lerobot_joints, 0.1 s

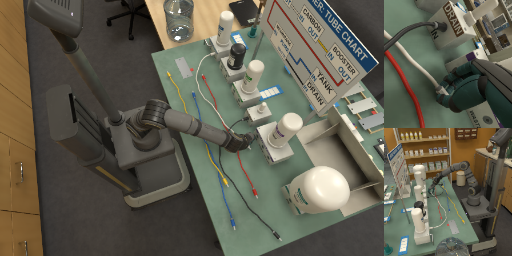R joints 61 23 28 103 34 33 -85, 491 -218 19, 9 -12 -99, 94 34 4, 9, tips 13 30 103, 20 52 105, 5 51 104. Torso joints 390. Base. Camera 124 -493 1043, 14 39 -91, 94 -34 0
{"j1.pos": 60.9, "j2.pos": 22.9, "j3.pos": 27.9, "j4.pos": 102.6, "j5.pos": 34.4, "j6.pos": 33.0, "j7.pos": -85.2, "grip.pos": 11, "thumb_x.pos": 13.1, "thumb_y.pos": 30.0, "thumb_z.pos": 103.3, "index_x.pos": 19.8, "index_y.pos": 51.8, "index_z.pos": 104.8, "middle_x.pos": 4.7, "middle_y.pos": 51.5, "middle_z.pos": 104.4, "t1.pos": 390.4, "forward.pos": 0.0, "left.pos": 0.0, "turn_left.pos": 0.0}

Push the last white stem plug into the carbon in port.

{"j1.pos": 62.5, "j2.pos": 23.3, "j3.pos": 29.5, "j4.pos": 100.0, "j5.pos": 33.6, "j6.pos": 40.0, "j7.pos": -90.4, "grip.pos": 0, "thumb_x.pos": 15.0, "thumb_y.pos": 48.9, "thumb_z.pos": 95.3, "index_x.pos": 18.3, "index_y.pos": 40.1, "index_z.pos": 100.9, "middle_x.pos": 4.4, "middle_y.pos": 41.9, "middle_z.pos": 100.4, "t1.pos": 390.4, "forward.pos": 0.0, "left.pos": 0.0, "turn_left.pos": 0.0}
